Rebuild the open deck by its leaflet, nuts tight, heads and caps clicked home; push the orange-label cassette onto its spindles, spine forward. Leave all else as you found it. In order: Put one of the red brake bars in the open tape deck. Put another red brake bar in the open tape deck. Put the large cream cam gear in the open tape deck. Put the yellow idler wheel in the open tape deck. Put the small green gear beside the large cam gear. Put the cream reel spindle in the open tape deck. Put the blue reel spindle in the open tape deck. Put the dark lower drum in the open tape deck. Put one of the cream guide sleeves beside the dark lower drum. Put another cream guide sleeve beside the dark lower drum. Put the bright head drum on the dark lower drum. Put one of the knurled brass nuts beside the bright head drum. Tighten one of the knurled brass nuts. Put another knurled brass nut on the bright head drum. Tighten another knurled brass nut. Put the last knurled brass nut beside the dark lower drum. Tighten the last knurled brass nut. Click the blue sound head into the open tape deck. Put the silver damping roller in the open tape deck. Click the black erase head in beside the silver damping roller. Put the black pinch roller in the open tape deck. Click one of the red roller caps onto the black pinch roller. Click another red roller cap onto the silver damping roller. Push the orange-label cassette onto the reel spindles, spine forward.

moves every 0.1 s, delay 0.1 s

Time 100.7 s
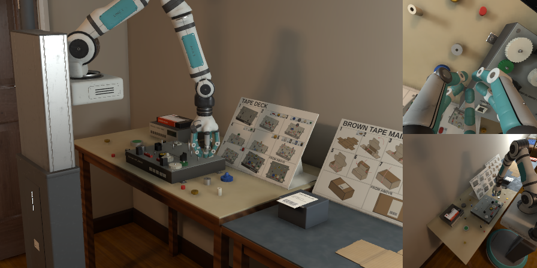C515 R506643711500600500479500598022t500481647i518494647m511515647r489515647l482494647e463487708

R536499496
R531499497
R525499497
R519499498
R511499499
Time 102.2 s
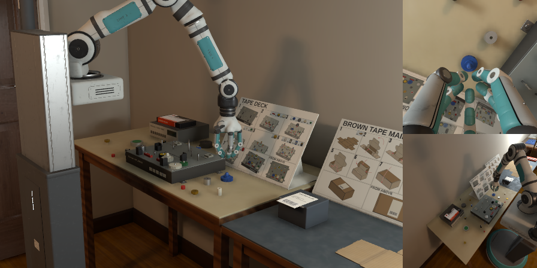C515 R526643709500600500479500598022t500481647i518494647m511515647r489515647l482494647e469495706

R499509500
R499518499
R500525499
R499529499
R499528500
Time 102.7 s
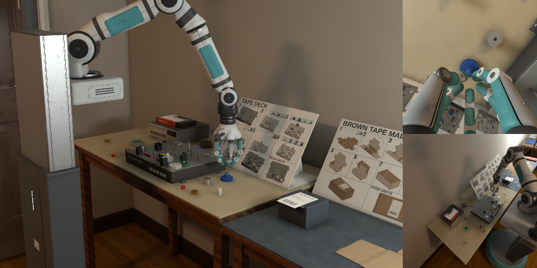C515 R526652709500600500479500598022t500481647i518494647m511515647r489515647l482494647e473501706

R499523500
R499517500
R499512500
R499506500
hold
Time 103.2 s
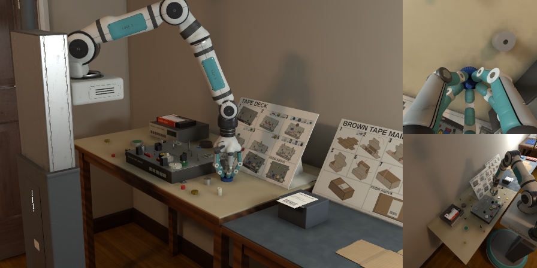C515 R526663709500600500479500598022t500481647i518494647m511515647r489515647l482494647e477510707

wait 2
Ri498501500r502498500
Ri495502500r504496500
Ri495502500r504495500
Rt500502499i497501498m498497499r502497498l504502498
Rt500506497i492502494m495493496r505493494l509503495
hold
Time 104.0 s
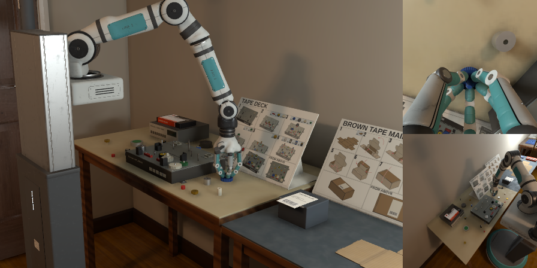C515 R526662709500600500479500598020t500481647i516495648m511515647r490514648l482494647e477510707

Ri493502496l507503497
Rl505502498
Rt500503499i494502497m496496497r504495497l506503497
Ri492503496m495495496r505494496l507503496
Rt500504498i491503496m495494496r505493496l508503496
R499499499t500505498i490503495m494493495r506492495l509504495
R499492499t500505497i489504494m493492494r507491494l511504494
R499483500t500506497i488504493m493491494r508490493l512505493
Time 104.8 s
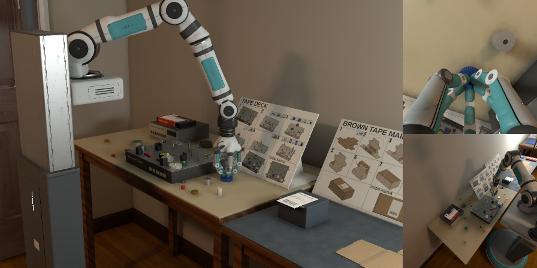C515 R526662709500600500479500598012t500487645i514495645m509511645r492511645l486495645e477510707

R499474500t500506496m493491493
R498469500
R497470501
R495474502
R493478503
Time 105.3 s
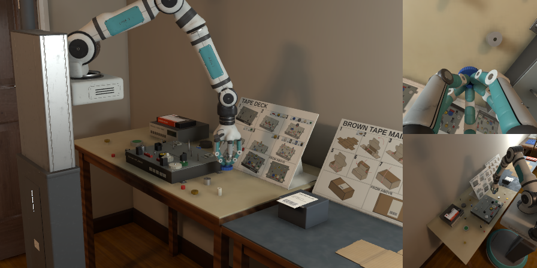C515 R525649709500600500479500598011t500487644i514495645m509511645r492511645l486495645e472499707

R491480505
R488482506
R485485507
R483488509
R481491511
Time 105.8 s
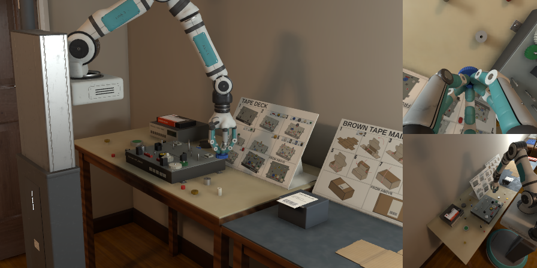C515 R520639712500600500479500598011t500487644i514495645m509511645r492511645l486495645e466490708

R478493512
R473496513
R467498517
R461499521
R456499524
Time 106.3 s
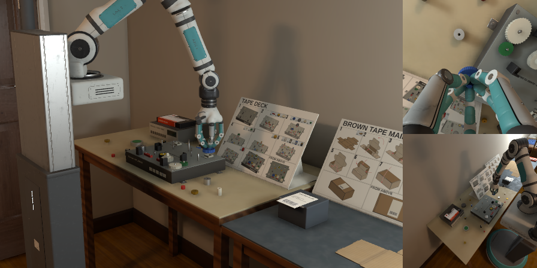C515 R506636720500600500479500598011t500487644i514495645m509511645r492511645l486495645e460483713

R453499525
R452499525l512504493
R453499525
R454499525
R455500524
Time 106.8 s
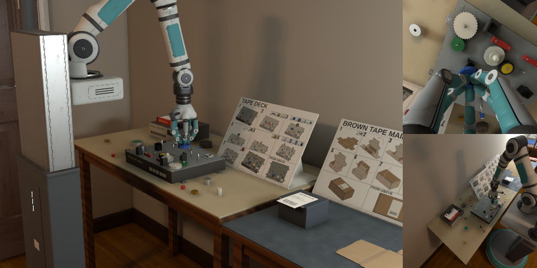C515 R481636734500600500479501598011t500487644i514495645m509511645r492511645l486495645e451477723

R460500521
R465501518
R470503515
R475505513
R480507510
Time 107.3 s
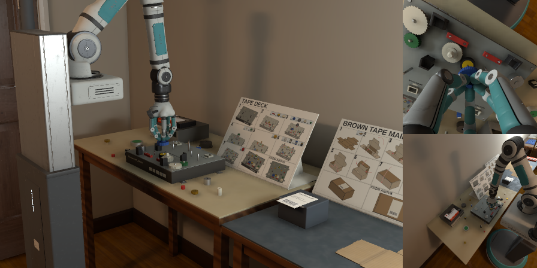C515 R460637745500600500479501598011t500487644i514495645m509511645r492511645l486495645e443475734

R484509508
R489511504
R494512501
R497508500
hold
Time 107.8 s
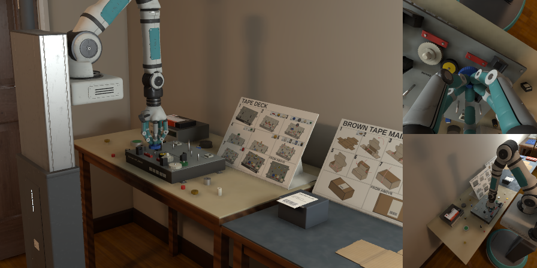C515 R453643749500600500479500598011t500487644i514495645m509511645r492511645l486495645e443479741

hold
hold
hold
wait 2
R501499498
hold
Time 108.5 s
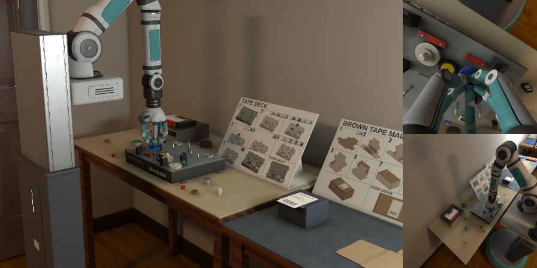C515 R453643750500600500479500598011t500487644i514495645m509511645r492511645l486495645e443480742

hold
hold
R500500499
R500501499
R500502499
R500504499
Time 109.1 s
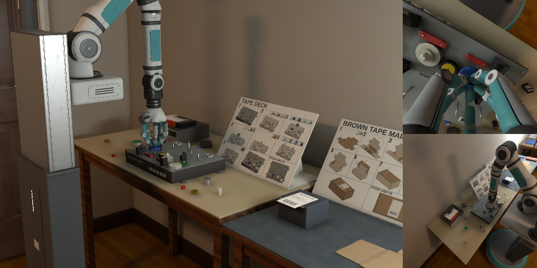C515 R453644749500600500479500598011t500487644i514495645m509511645r492511645l486495645e444480742

R500505499
R500505499
R499505499
R500505499
R500504499
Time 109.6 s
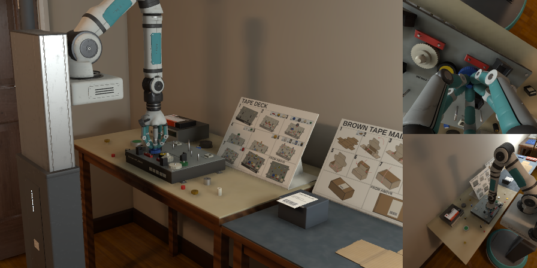C515 R453647750500600500479500598011t500487644i514495645m509511645r492511645l486495645e446483744

R500504499
R500505499
R500505499
R500503499
hold
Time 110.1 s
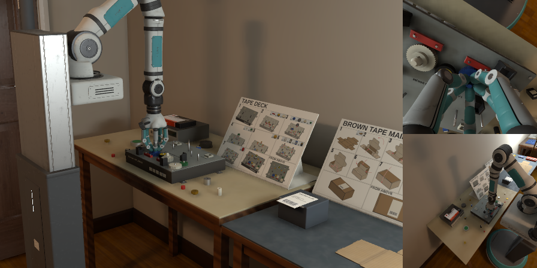C515 R453650750500600500479500598011t500486644i514495646m509511645r492511645l486495645e448485745

hold
R500499499
hold
hold
hold
R500500499t500506497r507490493
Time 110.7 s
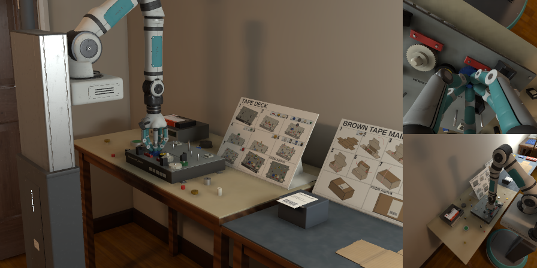C515 R453650750500600500479500598011t500486644i514495646m509511645r492511645l486495645e448485745

R500501499t500499499i496502496m497498497r502497496l504502496
Rt500484502i512497500m507511501r492511500l488497500
R500501499t500476502i525493501m515522502r484522501l476493501
Rt500475502i527492502m515522503r484523503l475492503
Ri518494502
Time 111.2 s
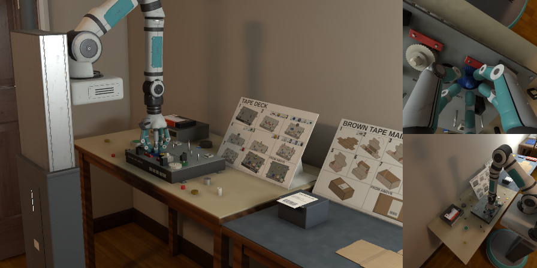C515 R453650750500600500479500598044t500468646i528491646m518524646r483524645l472491645e448486745

hold
hold
Ri501500500m501501500r499501500
Rl499500500
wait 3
R500493500
R501486501
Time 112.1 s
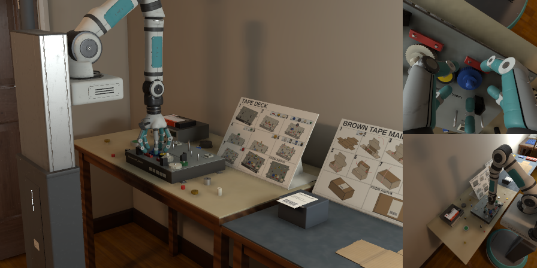C515 R453650750500600500479500598069t500458646i540487647m525534647r475534647l460487647e448486745

R503484504
R505486507
R509488510
R511489512
R512491515500501500500
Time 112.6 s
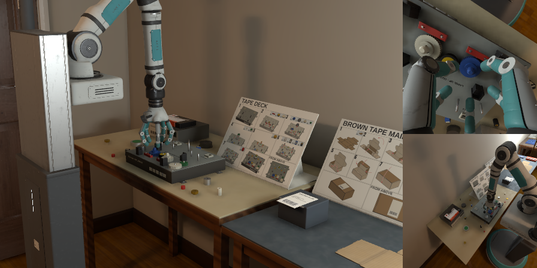C515 R456643753500600500479500598069t500458646i540487647m525534647r475534647l460487647e443480743

R513494518
R516496521
R519498524
R523499530501501500500
R527499535
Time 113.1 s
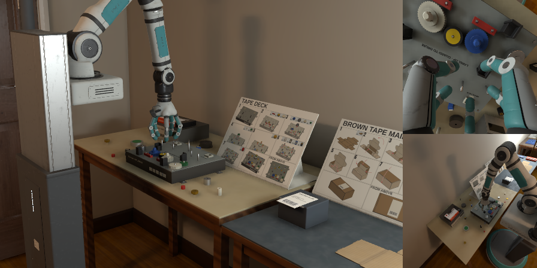C515 R464640764500600500480500598069t500458646i540487647m525534647r475534647l460487647e442480745

R529498538500501500500
R530499539500502500500
R530499540
R530499540501501499500
R530499540501501499500
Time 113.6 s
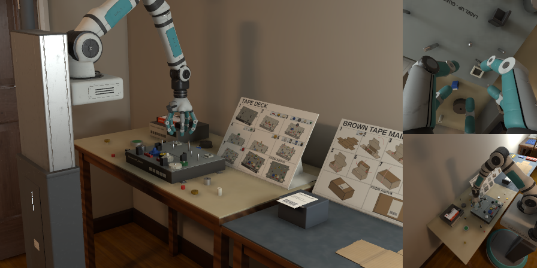C515 R480640786500600500483500598069t500458646i540487647m525534647r475534647l460487647e445488752

R531499540501502500500
R530499538
R528499536
R524500532500501499500
R521501527
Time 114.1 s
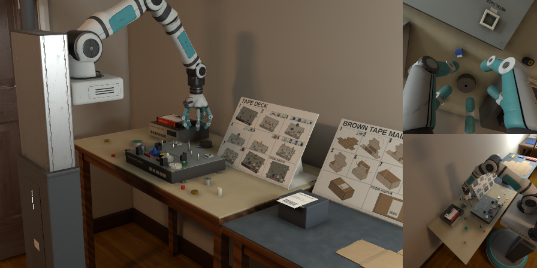C515 R497640808500600500485500599069t500458646i540487647m525534647r475535647l460487647e449501759

R517503522
R514505518
R510507512
R506508507
R503505503
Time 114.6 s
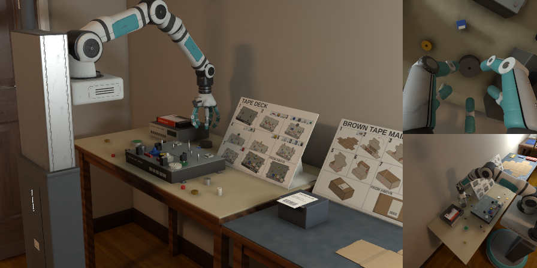C515 R506643820500600499486501599069t500458646i540487647m525534647r475535647l460487647e452514764

hold
hold
R500499498
R500500498
R500508499
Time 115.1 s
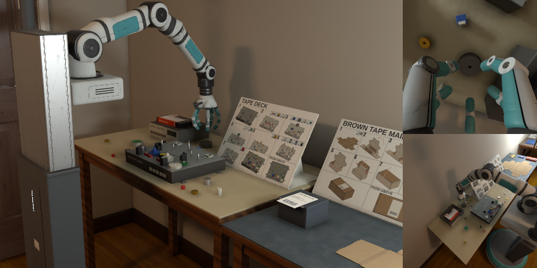C515 R506644821500600500486500599069t500458646i540487647m525534647r475535647l460487647e452516764

R500517499
R500525499
R500529499501500500500
R500528498
R500523498
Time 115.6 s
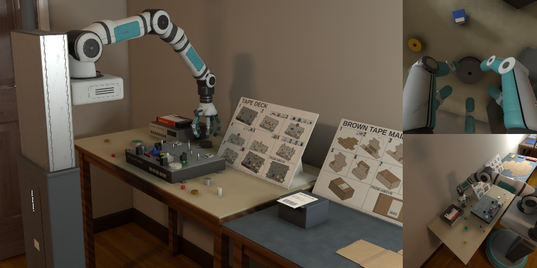C515 R506655822500600500486500599069t500458646i540487647m525534647r475535647l460487647e454524766

R500518499
R499513499
R499506499
hold
hold
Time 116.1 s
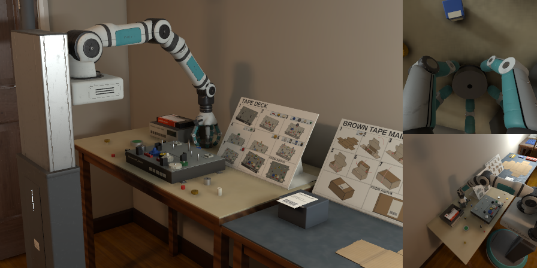C515 R506665822500600500486500599069t500458646i540487647m525534647r475535647l460487647e455532767

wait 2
Rt500503500i496501500m498497500r502497500l503501500
Rt500505500i494502500m497496500r503496500l505502500
Rm497496500r503496500
Rt500505500i494502500m497496500r503496500l505502500
Rt500505500i494502500m497496500r503496500l505501500
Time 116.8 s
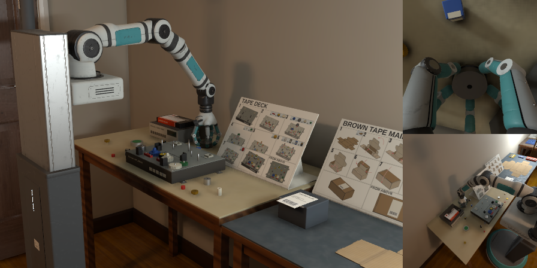C515 R506665821500600500486500599060t500462646i536488647m523531647r478531647l464488647e455532767

Rt500505500i499500500m497496500r503496500l505501500
Rt500499500m497496500r500499500l502500500
Rt500501499i496501498m499499499r501498499
Rt500507498i489504496m495494497r505492497l508503497
Rt500512496i483506494m492488494r510487494l515505494
Rt500515494i479507491m489485492r513483491l520506491
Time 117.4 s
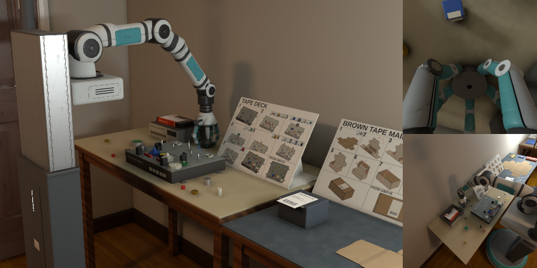C515 R506665821500600500486500599053t500466646i533489647m519527646r479529647l467490647e455532767

Rt500514495i480506492
R500495499t500513495m490485493r512483492
R500487499
R500478499i481507492r512484492
R500470498
R500468498
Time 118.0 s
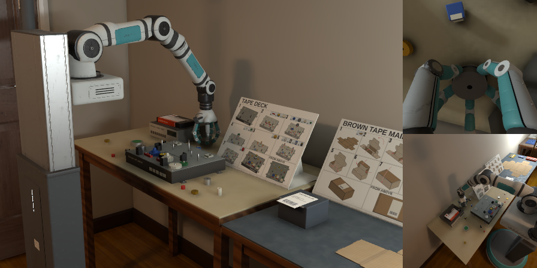C515 R506660822500600500486500599052t500466646i532489647m519526646r479528646l468490646e454528766

R500470498
R499475497
R499477495
R498479492
R497481490500501500500
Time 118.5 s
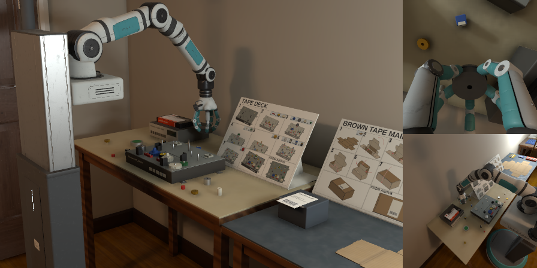C515 R506645820500600500486500599052t500466646i532489647m519527646r479528646l468490646e453516764

R497483489500502500500
R497485488
R496487486500502501500
R494490483
R494492481500502500500
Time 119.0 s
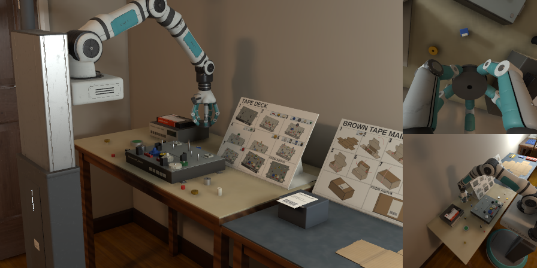C515 R505637815500600501489499599052t500466646i532489647m519527646r479528646l468490646e451506760

R494494479499502500500
R493495476500502500500
R491497472500503500500
R489498466500504500500
R488498459500505500500i481508492m489485493l519504492
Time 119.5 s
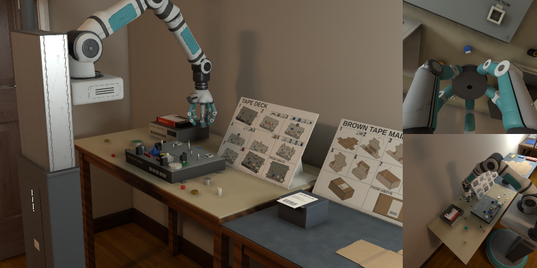C515 R501635803500600500493500600052t500466646i532489647m519527646r479528646l468490646e450497755

R486498454500505500500
R485499453499505501500
R486499454499505501500
R487499458500504500500
R488500463500503500500
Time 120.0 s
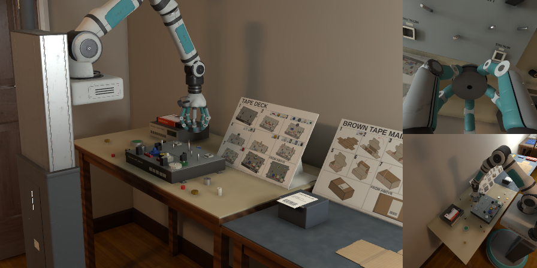C515 R493635779500600500502500600052t500466646i532490647m519527646r479528646l468490646e449487745

R490501469500503500500
R493503476
R495505482499501500500
R497504488
hold
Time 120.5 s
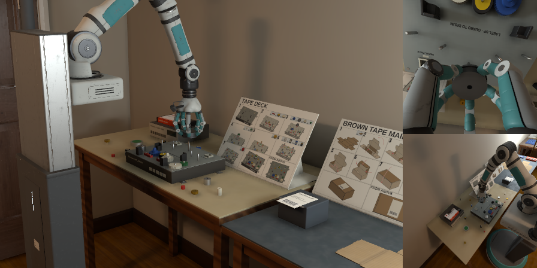C515 R489637764500600500507500600051t500466646i532490647m519527646r479528646l468490646e450483738

hold
R499499499r513485492
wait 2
R500500500
R500502500
R500503499
